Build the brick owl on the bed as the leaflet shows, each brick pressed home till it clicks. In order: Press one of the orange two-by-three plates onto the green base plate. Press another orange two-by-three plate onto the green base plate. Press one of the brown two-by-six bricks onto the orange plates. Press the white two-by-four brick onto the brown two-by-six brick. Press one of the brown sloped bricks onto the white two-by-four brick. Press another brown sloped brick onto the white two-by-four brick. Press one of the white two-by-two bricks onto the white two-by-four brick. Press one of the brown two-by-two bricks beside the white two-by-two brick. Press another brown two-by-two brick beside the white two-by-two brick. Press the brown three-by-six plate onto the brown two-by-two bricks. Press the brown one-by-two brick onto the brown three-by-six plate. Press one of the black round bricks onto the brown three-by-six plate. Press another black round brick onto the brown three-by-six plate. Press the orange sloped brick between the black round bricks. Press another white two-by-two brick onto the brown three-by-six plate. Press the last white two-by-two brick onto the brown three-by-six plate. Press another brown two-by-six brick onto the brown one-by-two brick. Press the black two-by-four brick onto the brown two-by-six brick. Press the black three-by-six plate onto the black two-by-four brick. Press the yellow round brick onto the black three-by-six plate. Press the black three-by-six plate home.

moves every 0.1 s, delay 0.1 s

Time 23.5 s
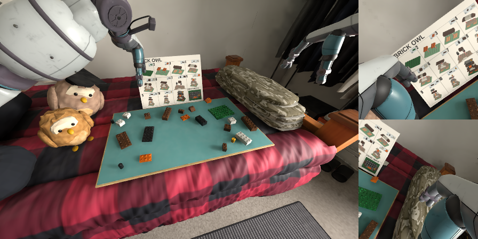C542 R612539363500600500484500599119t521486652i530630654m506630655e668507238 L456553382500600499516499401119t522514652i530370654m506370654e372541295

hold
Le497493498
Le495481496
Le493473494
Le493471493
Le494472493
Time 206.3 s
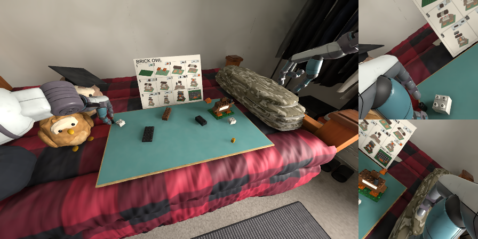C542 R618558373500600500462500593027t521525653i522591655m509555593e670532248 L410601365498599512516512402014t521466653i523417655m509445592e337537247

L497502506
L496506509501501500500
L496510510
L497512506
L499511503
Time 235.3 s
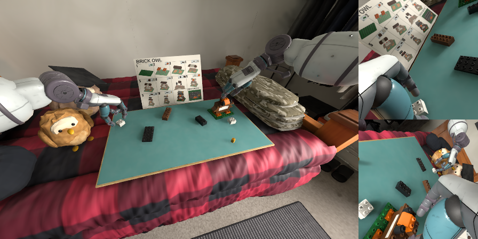C542 R563580390484594531408497461025t521526653i522590655m509554589e650527290 L422601362500600500447500415027t521475653i522409655m508446593e339537250

R507499505485500492500
R507501505485500492500m500500502
R506501505486500492500
R504503504489500493500
R503504503492500495500
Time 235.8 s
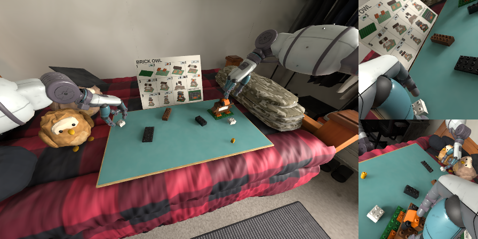C542 R567581392497600505408499461024t521527653i522589655m508554593e639524302 L422602362500600500447500415027t521475653i522409655m508446593e339537250

R502505501
R500506500
R500507500
R500508500
R501510500
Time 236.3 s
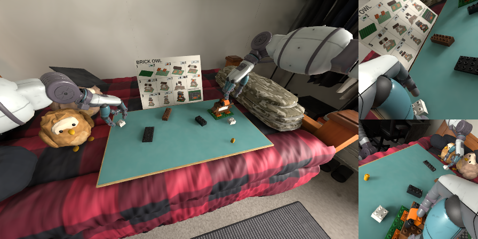C542 R568583392499600501408499461024t521527653i522589655m508554593e636524306 L422602362500600500447500415027t521475653i522409655m508446593e339537250

R501512500
R501512500i500501500
R502514500
R502515500i500502500
hold
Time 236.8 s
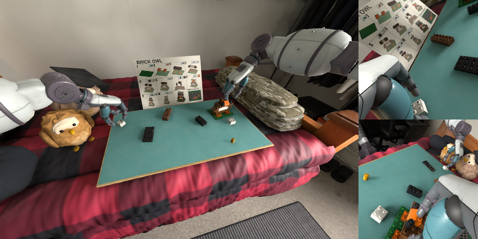C542 R568584392498600500408498461023t521527653i522587654m508554593e636525306 L422602362500600500447500415027t521475653i522409655m508446593e339537250

Ri499503501
Ri499504501
R502513500500499497500
R502509500i499504502 L501502504
R502505500i499504502 L502503507500499500500
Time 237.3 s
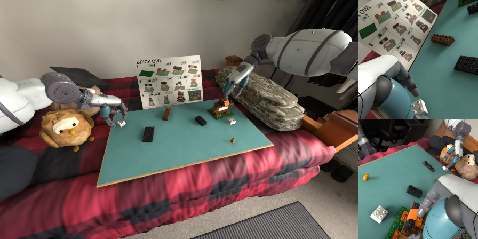C542 R568584392497600500408498461023t521527653i522587654m508554593e636525306 L422602362500600500447500415027t521475653i522409655m508446593e339537250

R502501500i499504502 L502507508
R501498500 L501511507
R500494500i500503500 L501513505
R499491500 L500511502
R501489498t500498500 L499508500
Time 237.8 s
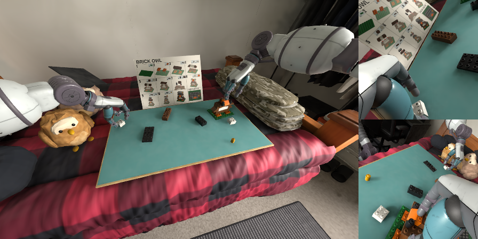C542 R568582392500600500408500461026t521527653i522592656m508554593e636523305 L423606365500600500448500415027t521475653i522409655m508446593e340539252

R505488495i500499499 L499505499t500498500i500502500
R514484489500501500500 Lt500495500i500505500
R522480482500502500500
R531479474500502500500 L501500500t500496500i501505500
R536480469500502500500e529504467 Lt500497500i501505500
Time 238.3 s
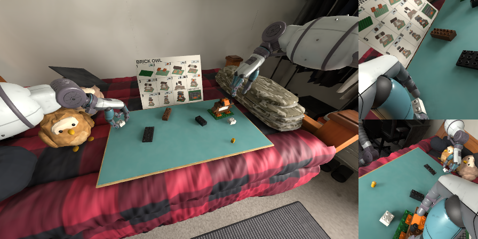C542 R575574386500600501407500462027t521525653i522591655m508554593e641521300 L422608365500600500448500415020t522470653i522413655m508446593e340540252

R539482468499503501500e529507464 Lt500497500i501505500
R540484468499503501500 Lt500497500i500505500
R540485467499502500500 Lt500497500i500505500
R539486467499502500500 Lt500499500i500502500
R540488467499503500500 Lt500495499i501506498m500500498
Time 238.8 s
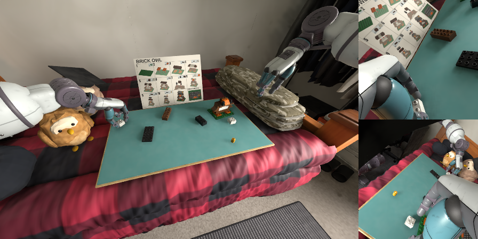C542 R596564368500600501406500467027t521525653i522591655m508554593e656522279 L423607365500600500448500415015t522468653i523419655m508446593e340540252

R540489467499503500500 L500500500t500490498i501510497m500501496
R540490467499503500500 Lt501489497
R539491468 Lt501488497i502511497m500500496
R534493471498502500500 Lm500500496
R528496477 Lm500500496
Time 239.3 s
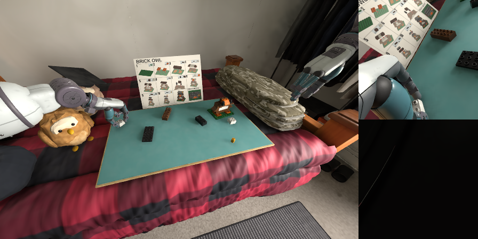C542 R617558350499600502404500471027t521525653i522591655m508554593e666528259 L422607365500600500448500415013t521467653i523420654m509446588e340540252

R520499484499501499500 Lt501489498m500500496
R512500491
R505501496 Lm500500496
hold
R500500500 Lm500500497
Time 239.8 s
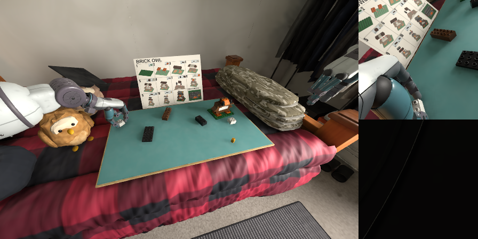C542 R625558344500600501404500473027t521525653i522591655m508554593e669531251 L422607365500600500448500415013t521467653i524420654m509446582e340540252

Lm500499498
hold
Lm500498498
L500499500
L502495501
L506489501500499500500
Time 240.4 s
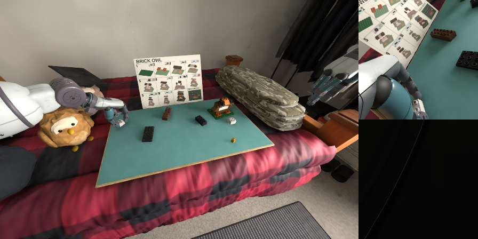C542 R625558344500600500404500473027t521525653i522591655m508554593e669531251 L423607365500600500448500415014t521467653i524420654m509444579e340540252

L515484503500497500500e504491509
L525480505500495500500e509489518
L537478508500493501500e514489527
L545479510500491501500e518490533
L549480511500491500500e522490537
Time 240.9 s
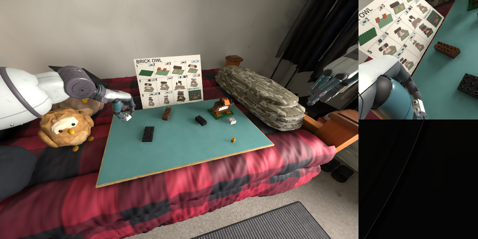C542 R625558344500600500404500473027t521525653i522591655m508554593e669531251 L436598368500600500456500410014t521467653i524420654m509444578e343536260

L549482511500491500500e525491538
L550484511500490500500e528492539
L551484511501490500500t502488498e531490539
L551487511500490501500e535490540
L551487512500490501500e539489540
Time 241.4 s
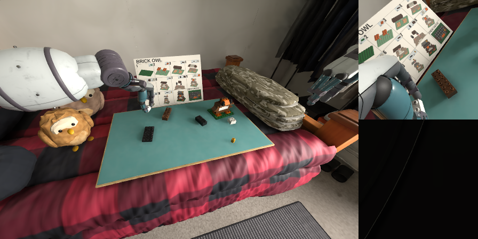C542 R625558344500600500404500473027t521525653i522591655m508554593e669531251 L462588374500600500473500404014t521467653i524420655m509444578e358531280

L552488512501490500500e541489538
L552488511501490500500
L551489511500490500500
L552489511500490500500e549491533
L552490511501490501500e552490531
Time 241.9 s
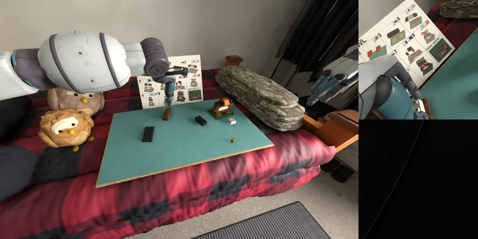C542 R625558344500600500404500473027t521525653i522591655m508554593e669531251 L490582380500600499492499400014t522467653i524420655m509444578e380526301

L552491511501490501500e554490528
L552491511500490500500e556491525
L552492511500490500500e557492522
L552494511501490501500e558495519
L552494512501490501500e561494516
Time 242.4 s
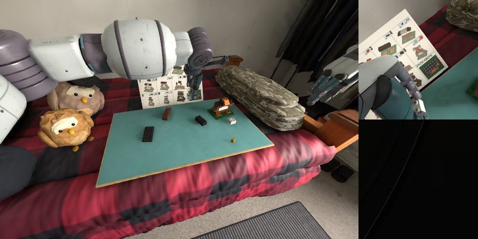C542 R625558344500600500404500473027t521525653i522591655m508554593e669531251 L518577386500600499511499401014t522467653i524420654m509444578e410521315

L553494512501490500500e563495513
L553495511501490500500e563496509
R500500500 L553497511501490500500e565499506
L552498512501490500500e566499502
L552502512501490500500t502488497i501510498e567502498
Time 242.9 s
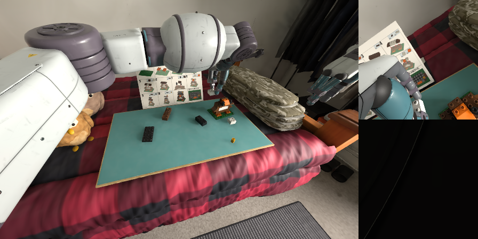C542 R625558344500600500404500473027t521525653i522591655m508554593e669531251 L547575392500600498530498405014t522467653i524420654m509444578e444519321

L551503512501490500500
L544508509501492501500
L535511508502493501500
L521513506502496500500
L509512503
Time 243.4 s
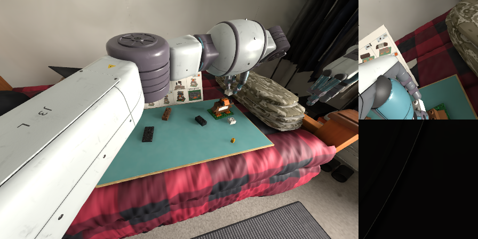C542 R625558344500600500404500473027t521525653i522591655m508554593e669531251 L570579397499600498545499411014t523466653i523419655m509444578e478523318

L501507502
hold
hold
L500500500500499500500
hold
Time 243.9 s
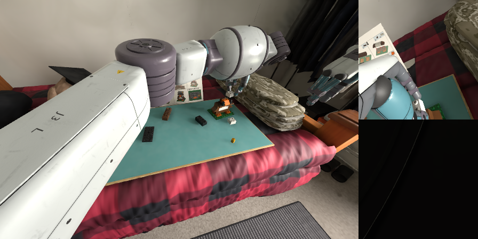C542 R625558344500600500404500473027t521525653i522591655m508554593e669531251 L571581397500600499545500411014t523466653i523419655m509444578e482525317

hold
L500502498502505504500
L501504496503508507500
L501507497502506506500e499507500
L501510499e501514501
